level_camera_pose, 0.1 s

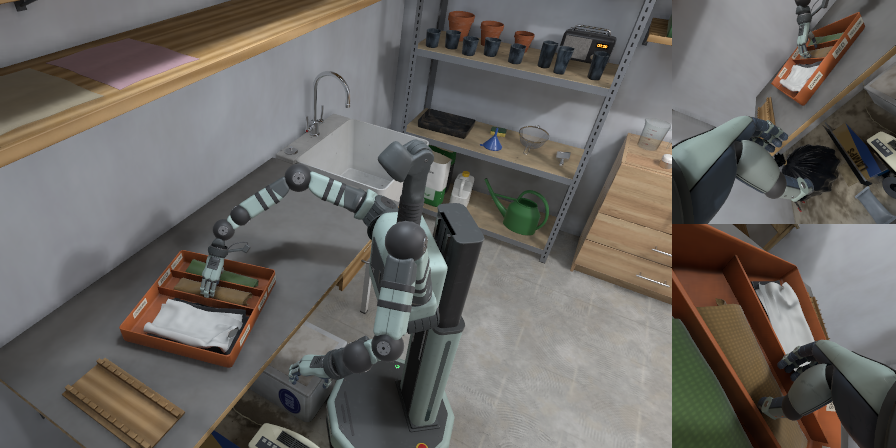R -370 1146 1084, -20 98 2, -14 -1 -99, 46, tips 13 10 104, 17 66 105, 4 71 105, -10 67 102. L -29 1020 666, -9 99 4, 94 10 -33, 60, tips 12 -3 104, 18 -75 105, 3 -76 105, -11 -76 102. Base. Camera 2039, 2 62 78, 100 -3 0
R407786521480598502486499401046t500500500i500500500m500500500r500500500 L493755417491599504594510467060t500500500i500500500m500500500r500500500 B500500500

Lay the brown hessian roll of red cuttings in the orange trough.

R407785521480598502486499401050t500499500i500503500m499505500r500503500
